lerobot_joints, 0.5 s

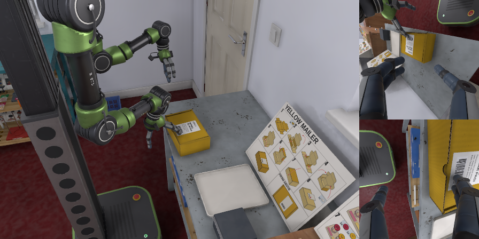R joints -40 -10 91 13 -99 38, 321 -24 61, 32 1 -95, 95 4 32, 126, tips 0 -75 145, 12 75 146, -12 75 146. L joints 19 -2 106 5 -106 -106, 431 231 222, 2 -71 -71, -1 71 -71, 60, tips 0 40 146, 12 -38 147, -12 -38 146. Torso joints 796. Base. Camera 121 -993 977, 21 74 -63, 95 -30 -3
{"right_j1.pos": -39.7, "right_j2.pos": -9.6, "right_j3.pos": 91.5, "right_j4.pos": 13.2, "right_j5.pos": -98.9, "right_j6.pos": 37.6, "right_grip.pos": 100, "right_thumb_x.pos": 0.0, "right_thumb_y.pos": -75.1, "right_thumb_z.pos": 145.3, "right_index_x.pos": 11.5, "right_index_y.pos": 75.3, "right_index_z.pos": 146.1, "right_middle_x.pos": -11.5, "right_middle_y.pos": 75.2, "right_middle_z.pos": 146.1, "left_j1.pos": 18.8, "left_j2.pos": -1.7, "left_j3.pos": 106.1, "left_j4.pos": 5.0, "left_j5.pos": -105.6, "left_j6.pos": -106.2, "left_grip.pos": 48, "left_thumb_x.pos": 0.0, "left_thumb_y.pos": 39.6, "left_thumb_z.pos": 145.7, "left_index_x.pos": 11.5, "left_index_y.pos": -37.5, "left_index_z.pos": 146.6, "left_middle_x.pos": -11.5, "left_middle_y.pos": -37.7, "left_middle_z.pos": 146.3, "t1.pos": 795.6, "forward.pos": 0.0, "left.pos": 0.0, "turn_left.pos": 0.0}

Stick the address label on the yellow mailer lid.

{"right_j1.pos": -43.7, "right_j2.pos": -7.6, "right_j3.pos": 91.1, "right_j4.pos": 14.7, "right_j5.pos": -99.8, "right_j6.pos": 41.9, "right_grip.pos": 100, "right_thumb_x.pos": 0.0, "right_thumb_y.pos": -74.3, "right_thumb_z.pos": 145.8, "right_index_x.pos": 11.5, "right_index_y.pos": 72.3, "right_index_z.pos": 146.7, "right_middle_x.pos": -11.5, "right_middle_y.pos": 72.4, "right_middle_z.pos": 146.9, "left_j1.pos": 18.8, "left_j2.pos": -1.6, "left_j3.pos": 106.0, "left_j4.pos": 5.0, "left_j5.pos": -105.6, "left_j6.pos": -106.2, "left_grip.pos": 48, "left_thumb_x.pos": 0.0, "left_thumb_y.pos": 40.0, "left_thumb_z.pos": 145.8, "left_index_x.pos": 11.5, "left_index_y.pos": -37.8, "left_index_z.pos": 146.6, "left_middle_x.pos": -11.5, "left_middle_y.pos": -38.0, "left_middle_z.pos": 146.3, "t1.pos": 795.4, "forward.pos": -0.1, "left.pos": 0.1, "turn_left.pos": 0.0}
